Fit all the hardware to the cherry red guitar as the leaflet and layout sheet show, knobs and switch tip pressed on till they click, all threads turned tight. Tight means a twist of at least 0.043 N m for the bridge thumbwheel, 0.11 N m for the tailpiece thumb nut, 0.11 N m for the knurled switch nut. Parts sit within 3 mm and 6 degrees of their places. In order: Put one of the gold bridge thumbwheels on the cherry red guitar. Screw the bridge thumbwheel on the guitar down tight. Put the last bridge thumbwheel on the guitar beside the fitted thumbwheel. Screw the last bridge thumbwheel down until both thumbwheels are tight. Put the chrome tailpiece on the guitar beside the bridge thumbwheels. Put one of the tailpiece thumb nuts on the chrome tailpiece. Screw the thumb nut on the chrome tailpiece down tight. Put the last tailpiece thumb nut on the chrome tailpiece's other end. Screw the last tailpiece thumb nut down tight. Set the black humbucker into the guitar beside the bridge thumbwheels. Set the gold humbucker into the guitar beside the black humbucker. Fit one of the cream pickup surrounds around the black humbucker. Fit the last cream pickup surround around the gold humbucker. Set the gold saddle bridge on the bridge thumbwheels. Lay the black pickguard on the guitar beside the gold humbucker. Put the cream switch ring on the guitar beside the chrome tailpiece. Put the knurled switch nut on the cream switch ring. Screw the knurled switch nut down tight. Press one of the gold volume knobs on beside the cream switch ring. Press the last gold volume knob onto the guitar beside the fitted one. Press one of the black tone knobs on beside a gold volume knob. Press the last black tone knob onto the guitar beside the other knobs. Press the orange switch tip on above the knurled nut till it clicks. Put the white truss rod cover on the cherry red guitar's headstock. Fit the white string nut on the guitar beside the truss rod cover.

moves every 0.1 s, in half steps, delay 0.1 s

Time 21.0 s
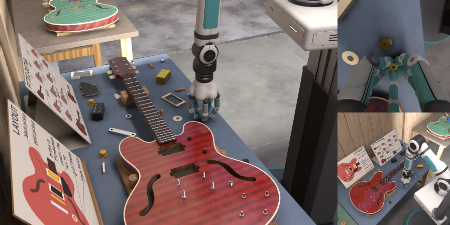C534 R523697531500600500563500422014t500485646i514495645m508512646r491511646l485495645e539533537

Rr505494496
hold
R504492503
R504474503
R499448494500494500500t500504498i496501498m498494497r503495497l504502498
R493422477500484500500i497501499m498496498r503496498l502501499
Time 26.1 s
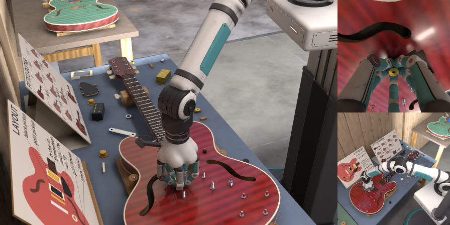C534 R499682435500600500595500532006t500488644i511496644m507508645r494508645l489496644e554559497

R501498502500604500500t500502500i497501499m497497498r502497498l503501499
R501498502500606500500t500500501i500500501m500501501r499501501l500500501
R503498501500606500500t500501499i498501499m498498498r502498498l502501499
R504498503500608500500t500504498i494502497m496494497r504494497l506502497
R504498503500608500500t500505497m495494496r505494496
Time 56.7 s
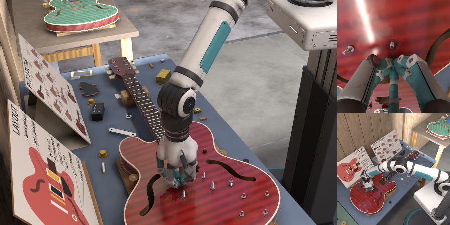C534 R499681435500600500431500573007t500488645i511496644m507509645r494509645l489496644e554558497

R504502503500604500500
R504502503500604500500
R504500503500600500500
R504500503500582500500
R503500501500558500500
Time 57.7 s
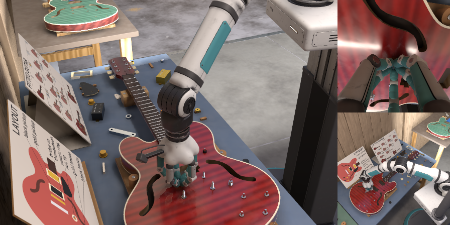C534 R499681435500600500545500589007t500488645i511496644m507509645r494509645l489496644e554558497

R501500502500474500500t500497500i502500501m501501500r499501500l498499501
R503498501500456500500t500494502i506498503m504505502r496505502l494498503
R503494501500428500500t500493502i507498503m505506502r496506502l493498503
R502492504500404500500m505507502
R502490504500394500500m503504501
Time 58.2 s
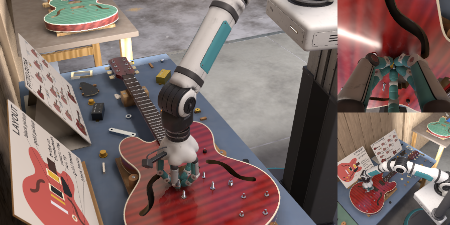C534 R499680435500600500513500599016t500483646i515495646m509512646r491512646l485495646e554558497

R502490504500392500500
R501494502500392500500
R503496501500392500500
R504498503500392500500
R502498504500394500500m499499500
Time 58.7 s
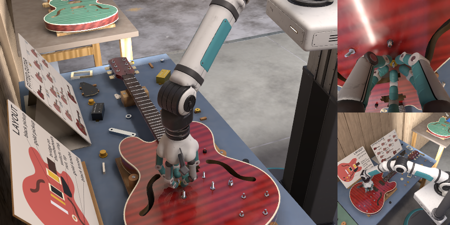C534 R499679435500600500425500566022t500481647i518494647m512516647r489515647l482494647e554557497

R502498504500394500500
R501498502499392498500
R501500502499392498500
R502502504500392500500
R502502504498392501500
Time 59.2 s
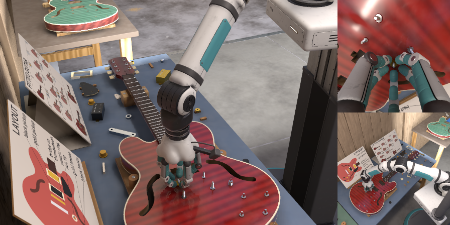C534 R499679435500600500404500473022t500481647i518494647m511515647r489515647l482494647e554557497

R503502501500392500500
R502502504500402500500
R504502503500424500500
R501500502500452500500
R501498502500478500500
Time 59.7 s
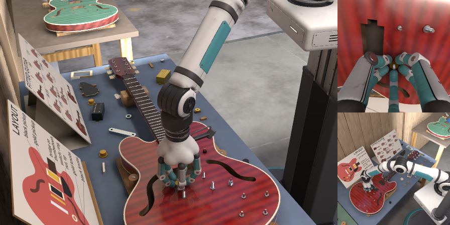C534 R499681435500600500461500408022t500481647i518494647m511515647r489515647l482494647e554558497

hold
hold
R504498503498506501500t500501500i499500500m499499500r501499500l501500500
R504498503498514501500t500505500i495501500m497496500r503496500l504501500
R501498502500532500500i495502500l505501500
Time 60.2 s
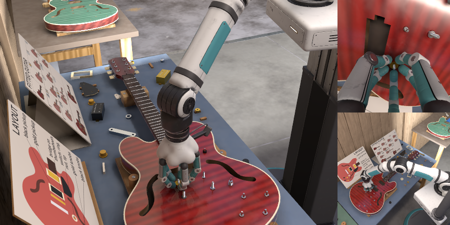C534 R499681435500600500468500405021t500481647i518494647m511515647r489515647l482494647e554558497

R501498502500550500500t500501499i499501499m499498499r501499499l501500499
R502498504500574500500t500503498i495502497m497495497r503495497l505502497
R502498504500594500500t500505497i493503495m495494495r504494495l507502496
R502498504500602500500m495494496r504494496l506502497
R504498503500604500500
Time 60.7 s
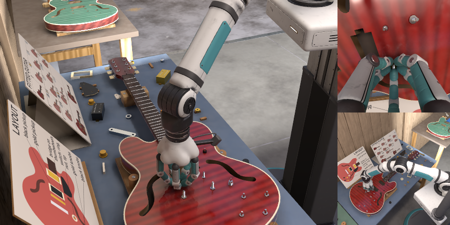C534 R499681435500600500424500435011t500486645i513496645m508510646r493511645l487496645e554558497

R504500503500606500500l504501498
R502500504500606500500t500497502i504499502m502503502r497504503l496499502
R502500504500604500500m501503502
R504500503500604500500t500501500i499501500m498499500r500499500l501500500
R504500503500604500500t500504498i494502497m496495497r503495497l506502497
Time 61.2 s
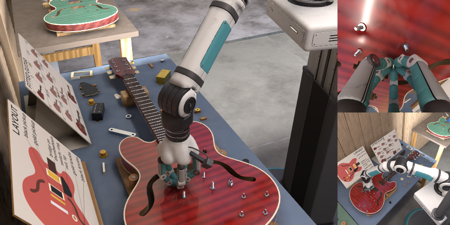C534 R499681435500600500403500526011t500486646i513496645m508510646r492511646l487496645e554558497

R502500504500604500500
R502500504500604500500
R502500504500604500500t500503499i495502498m496496497r503496498l505502498
R504500503500606500500t500503498i495502497m496496497l505502497
R504500503498606501500
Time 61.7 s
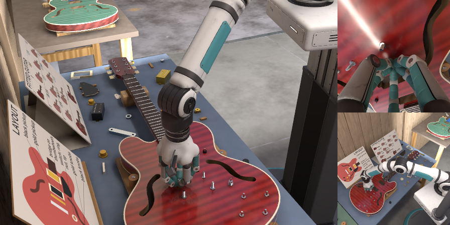C534 R499681435500600500466500594007t500488645i511496644m507508645r493509644l489497645e554558497

R502502504498598501500t500497502i504500502m501504502r497503502l497498502
R502500504500578500500t500499501i500501500m499501500r499500500l501499500
R503500501500554500500t500502499i496502498m496497498r502496498l505500498
R503502501500528500500t500505497i493502496m495494495r504494496l507502496
Rt500503498i495502497m496495497r503495497l505501497
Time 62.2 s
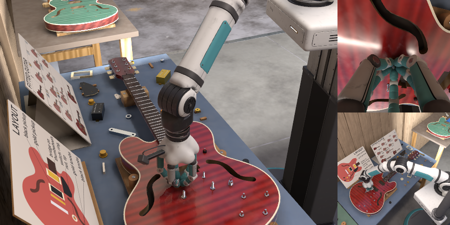C534 R499681435500600500541500591009t500488645i512496645m507510645r493510645l488497645e554558497

Rt500503499i495502497m496495497r503495497l505501497
Rt500503499i494502497m496495497r503495497
R501498502500500500500
hold
hold
hold
R502498504500500500500
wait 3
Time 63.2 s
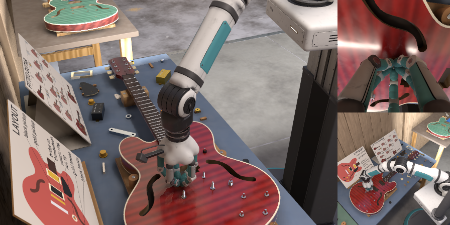C534 R499680435500600500546500589006t500489645i511496645m506508645r493509645l489497645e554558497

R501500502500494500500
R502500504498488501500t500501499i497501498m498498498r502497498l503501498
R502500504498474501500t500496500i502499500m502503500r499502500l498499500
R501500502500456500500t500493502i507498502m505506502r496506502l494498502
R503496501500430500500t500493502m505506502r496506502l493498502
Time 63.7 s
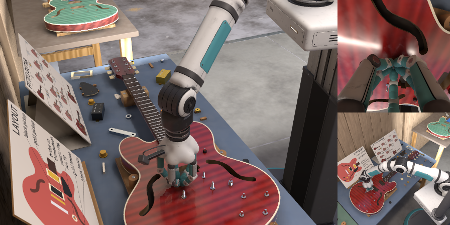C534 R499681435500600500533500595009t500487645i512496645m507510645r493510645l488496644e554558497

R504494503500406500500
R504492503500396500500
R502492504500394500500t500499500
R501492502500392500500
R501492502500392500500
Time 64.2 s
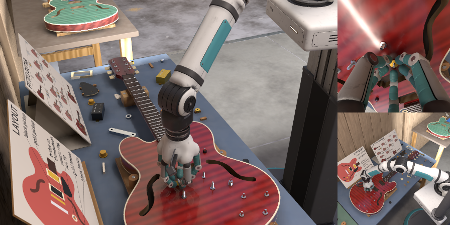C534 R499680435500600500448500586021t500481647i517494647m511515647r489515647l482494646e554557497

R503494501500394500500
R502496504500394500500
R502498504500392500500
R502498504500392500500
R501498502500394500500
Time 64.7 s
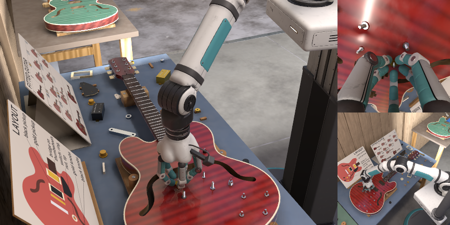C534 R499679435500600500400500503022t500481647i517494647m511515647r489515647l482494646e554557497

R501496502500394500500
R504496503500394500500
R504498503500392500500
R502498504500392500500
R501498502500394500500
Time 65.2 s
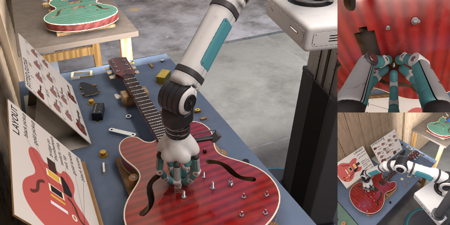C534 R499679435500600500442500419022t500481647i517494647m511515647r489515647l482494646e554556497

R501500502500394500500
R504502503500392500500
R504502503500392500500
R501500502500394500500
R501502502500394500500
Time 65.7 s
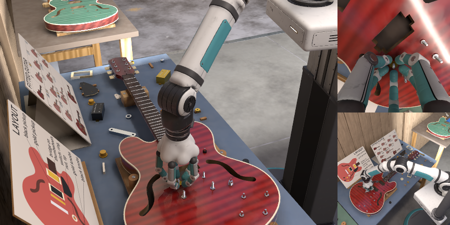C534 R499680435500600500536500407022t500481647i517494647m511515647r489515647l482494646e554557497

R502502504500392500500
R502502504498396501500
R501500502498416501500
R501498502500440500500
R504496503500466500500
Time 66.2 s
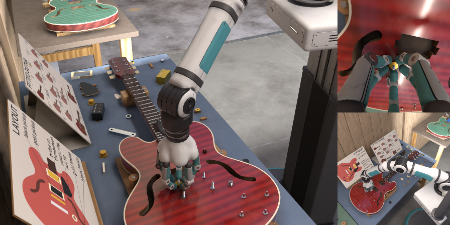C534 R499681435500600500595500467022t500481647i517494647m511515647r489515647l482494646e554558497

hold
hold
R501498502
hold
Rt500501500i499500500m499499500r501499500l501500500
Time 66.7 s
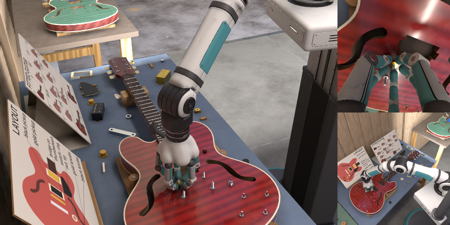C534 R499681435500600500597500477022t500481647i517494647m511515647r489515647l482494646e554558497

R502498504500506500500t500505500i495501500m497496500r503496500l504501500
R502496504500514500500l505501500
R502496504500530500500t500503500i498501500m498498500r501498500l503501500
R503498501500548500500t500503498i495502497m497496497r503496497l505502497
R503498501500572500500t500505497i493503496m495494496r505493495l507502496
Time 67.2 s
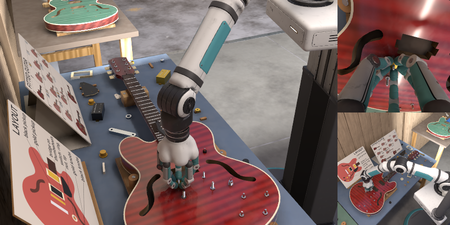C534 R499681435500600500592500461015t500485647i514495647m509512647r491513647l485495647e554558497

R502498504500592500500
R502498504500602500500t500504498i494503497
R502500504500606500500i495502497m496496497r503495497l505501497
R502500504500606500500t500503498i494502497m496495497l506501497
R502500504500604500500
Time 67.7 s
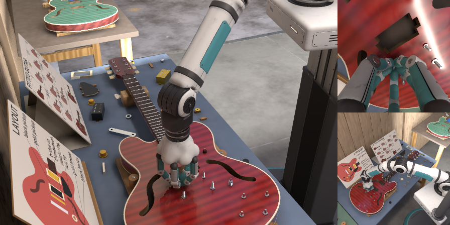C534 R499681435500600500530500405007t500488645i510495645m507509645r494510645l489497644e554558497

R502500504500604500500
R502500504500606500500m495496497
R502500504500606500500t500503499r503495497
R502500504500582500500t500497502i504500502m501504502r497503502l496498502
R502500504500540500500t500498501i501502500m500502501r498501501l498499501
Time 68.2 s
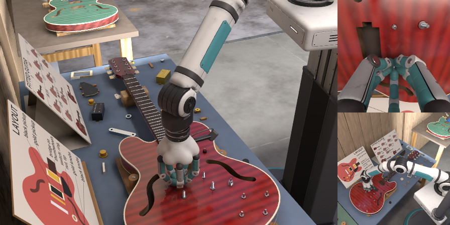C534 R499680435500600500440500420007t500488645i510495645m507508645r494510645l489497645e554558497

Rt500502499i497503498m497498498r501497498l503501498
Rt500505497i493504496m495494496r504493496l508502496
R501498502500500500500
Rr504495497l506502497
hold
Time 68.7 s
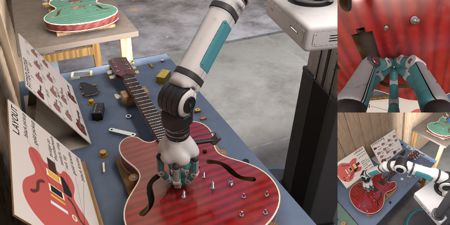C534 R499680435500600500432500427007t500488645i511495645m507508645r493509645l489496645e554558497

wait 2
R502498504500496500500
R502498504500490500500t500502499i496503497m497497497r502497498l503501498
R502494504500474500500t500497501i502501500m500502500r499502500l498500500
R502492504501468502500t500494501i506499501m503506501r496505501l494498501
R501492502499500503500t500493502i507498502m504506502r496506502l493498502
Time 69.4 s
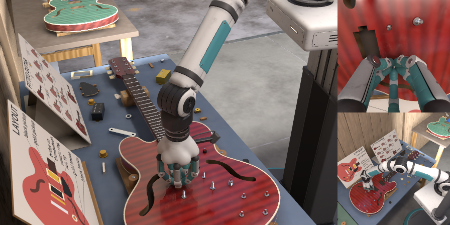C534 R499680435500600500439500421008t500488645i511496645m507509645r493509645l489496644e554558497

R503498501498534501500
R504504503500516500500t500498501
R502510504500480500500
R501506502500476500500
hold
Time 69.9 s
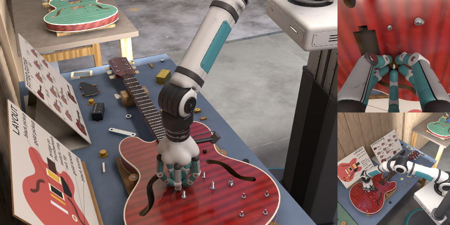C534 R499681435500600500440500420021t500481647i518494647m511515647r489515647l483494646e554558497

R504498503500498500500
R504498503
Rt500502500i498501500m499498500r501498500l501500500
R501498502500506500500t500506500i495502500m497496500r503496500l504501500
R502498504500514500500t500505500
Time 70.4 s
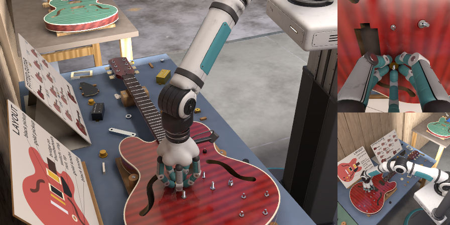C534 R499681435500600500443500418021t500481647i518494647m511515647r489515647l482494646e554558497

R502496504500532500500t500501499i498501499m499499499r501499499l501500500
R502498504500552500500t500503497i494502496m497495496r503495496l504501497
R501498502500576500500t500506496i490503494m494492494r505492494l507502495
R501498502498596501500i491503495
R502498504498606501500m493495496r504494497
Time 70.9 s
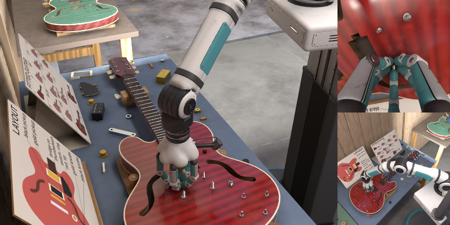C534 R499681435500600500417500445014t500485646i514495646m510511646r492512645l486495645e554559497

R502500504500610500500t500503498i497503498m495498498r501497499l502501499
R502504504500610500500t500502499i496503498m497497498r501496498l503501499
R502506504500610500500r502496498
R503506505499608498500i496503498l504501498
R504506503499608498500t500502499
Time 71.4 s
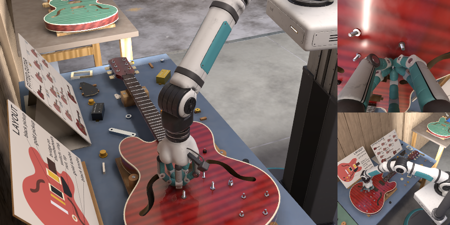C534 R499681435499600500408500540007t500488644i510495644m507508644r494510644l488497644e554558497

R504508503500610500500l504500498
R504508503500610500500
R504508503500610500500m496497498
R504508503500610500500
R504508503500600500500
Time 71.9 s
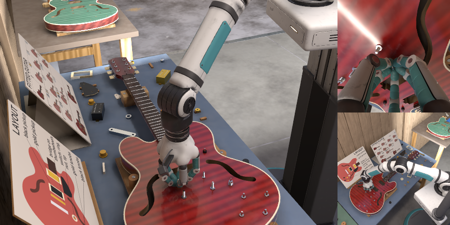C534 R499681435500600500484500599007t500488644i510495644m508508644r495511644l487499644e554558497

R504508503500578500500
R504508503500552500500
R503508501500526500500
hold
hold
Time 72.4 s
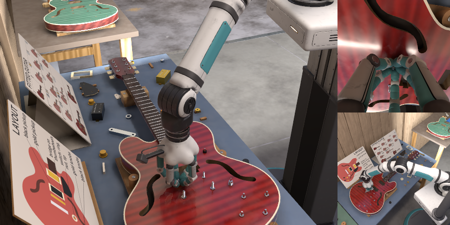C534 R499681435500600500544500590008t500488644i510495644m508507644r496511644l487499644e554559497

R504506503
Rt500499500i499502499m497501499r498497499l502497499
R503504501t500495501i505500501m501506501r495502501l497496501
R504500503t500491502i510498502m504510502r492506502l493494502
R504484504t500491502i510498502m505510503r492507503l491495503
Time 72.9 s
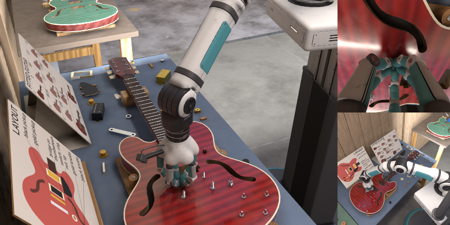C534 R499681435500600500545500590009t500486645i511495645m508508644r495511644l487498644e554558497

R505466513498496501500m505508502r494507502
R511454544498482501500m502503501r497503501l497499501
R517456579500464500500r499501500
R521464604500440500500
R525476615502420499500
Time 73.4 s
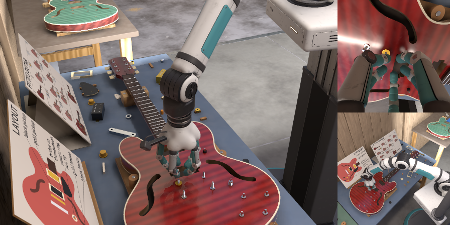C534 R500673443499600500532501595029t500478647i521493647m513518647r487518647l479493646e555545502

R525486615502412499500
R524490609502410499500
R523494607500408500500
R523496607500408500500
R523496607502410499500
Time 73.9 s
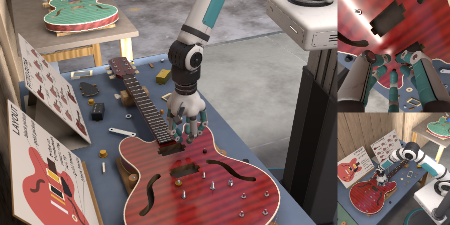C534 R506670472500600499456501590029t500478647i521493647m513518647r487518646l479493646e555528515

R522498605503410501500
R523500603501412502500
R522500601500412500500
R520500602502412499500
R520504602503414501500
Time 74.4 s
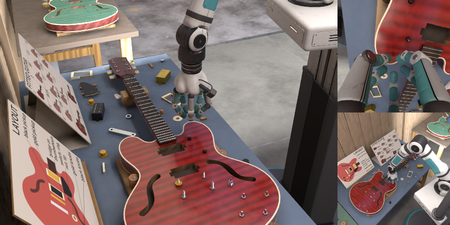C534 R511670500500600499404500529029t500478647i521493647m513518647r487518646l479493646e555519528

R522506601503414501500
R523510598502416499500
R522514597500418500500
R521520595500420500500
R518534589503426501500
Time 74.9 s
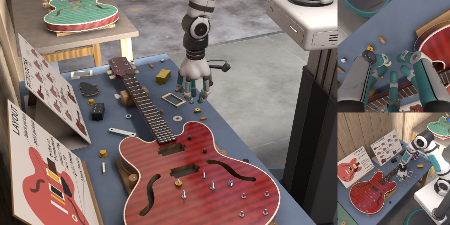C534 R515672526500600499412499453029t500478647i521493647m513518647r487518646l479493646e552515541

R516552581503436501500
R513558556500454500500
R506552526500474500500
R503532505
R503512501
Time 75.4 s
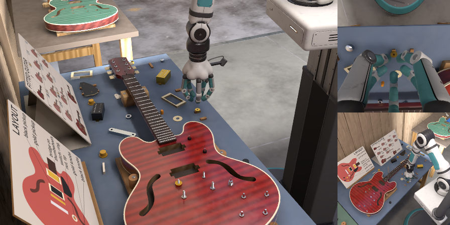C534 R518685543500600499444499417029t500478647i521493647m513518647r487518646l479493646e542523549

hold
hold
hold
hold
R501500502
hold
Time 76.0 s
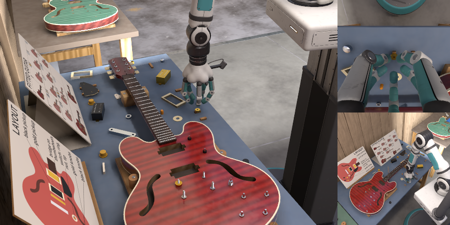C534 R518687543500600500445500417029t500478647i521493647m513518647r487518646l479493646e541525548

R501500502
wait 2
R503500501
R504510500
R504522500
R503530501500498500500
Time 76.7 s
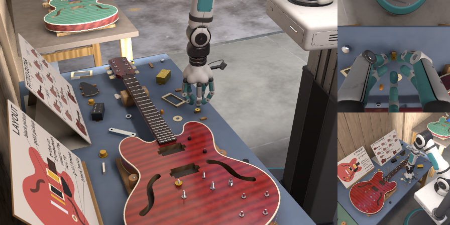C534 R518688543500600500445500417029t500478647i521493647m513518647r487518646l479493646e541526548

R503534501
R504530503
R501524502
R501512502
hold
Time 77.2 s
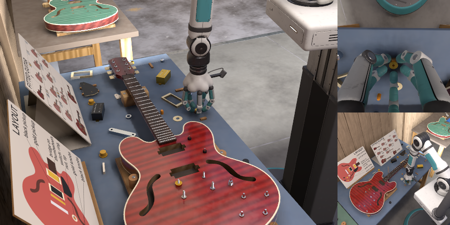C534 R519696543500600500446500416029t500478647i521493647m513518647r487518646l479493646e536533547

hold
Rt500502500i498501500m499498500r501499500l501500500
Rt500505500i495502500m497496500r503496500l504501500
Rt500505500m497496500
Rt500505500i495502500m497496500r503496500l505502500
Rt500505500i495502500m497496500r503496500l505502500
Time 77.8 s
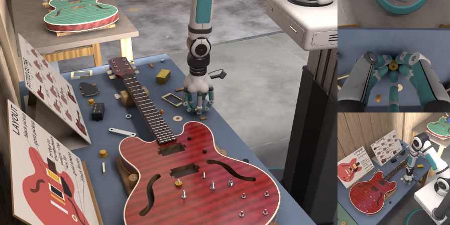C534 R519697543500600500446500416022t500481647i518494647m511515647r489516647l481494647e536533547

Rt500500499i496501500r503496500l505502500
Rt500503498i496501498m498497498r503497498l503501498
Rt500506496i492502495m496494495r505494495l506502495
hold
Rt500504498i494501496m497496497r503496496l504501497
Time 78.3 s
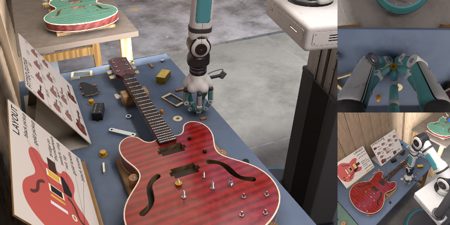C534 R519696543500600500446500416015t500484646i515496647m509512646r491513647l485495646e536533547

Rt500503499i495501497m498497498r502496498
Rr502496498
hold
R501498502
R501482502
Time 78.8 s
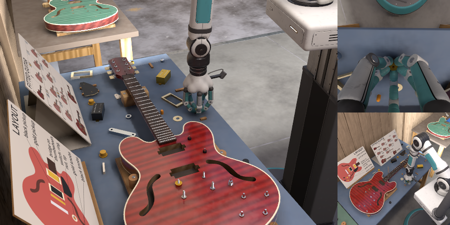C534 R519696543500600500446500416015t500484646i514496646m508512646r491513646l485495645e536533547

R502460499500496500500
R503432483501480502500
R501416462500462500500
R499422427500436500500r503495497
R496440399500414500500t500504498i494502497m497496498r504494497l506502498
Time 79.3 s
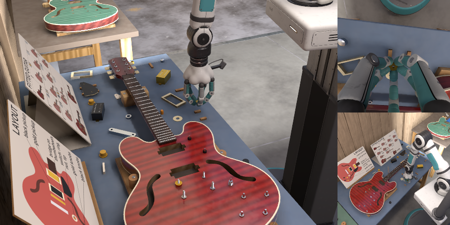C534 R519684539500600500458500409015t500484646i514495646m508512646r491513646l485495645e544522545

R497458383500402500500t500505497i493502496m497495497r504493496l506502497
R496470377500396500500l507502497
R497482374499396498500
R497488374499396498500
R496494377500396500500
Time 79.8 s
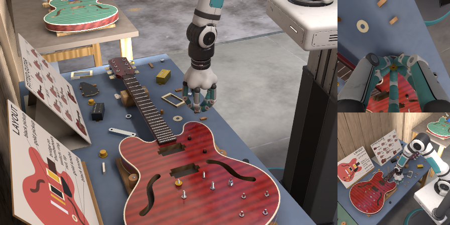C534 R518673508500600501544501410014t500485646i514495646m508512645r491512646l485495646e555518529

R495496375498396501500
R497498374497396499500
R497498374497396499500
R497500374500396500500
R496502377500400500500
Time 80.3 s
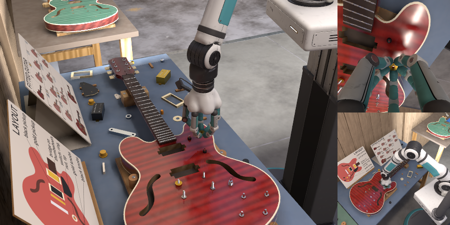C534 R517673474500600500599500485014t500485646i514495646m508512645r491512646l485495646e559525513

R497502383498414501500
R496504394497432499500
R499508422497458499500
R500512451498482501500
R501506479498494501500t500504498i495503497m498496498l506502497
